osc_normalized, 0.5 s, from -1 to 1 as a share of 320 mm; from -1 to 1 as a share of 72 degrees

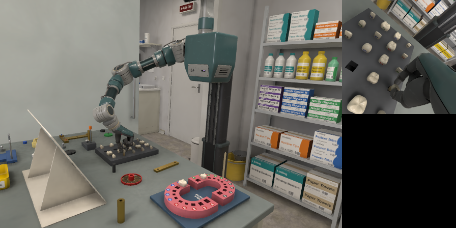R 407 -157 58, 0 1 -100, -100 -1 0, 1, tips 15 35 125, 16 58 125, 6 44 70, -10 40 62, -21 40 56. Base. Camera 868 760 459, -62 -76 -21, -78 62 4

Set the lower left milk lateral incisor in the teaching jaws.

[-0.128, 0.254, 0.103, -0.001, 0.002, -0.370, 1.00, 0.000, 0.000, 0.000, 0.000, 0.000, 0.000, 0.000, 0.001, -0.010, 0.000, 0.001, -0.009, -0.002, 0.003, -0.011, 0.000, 0.000, 0.000]
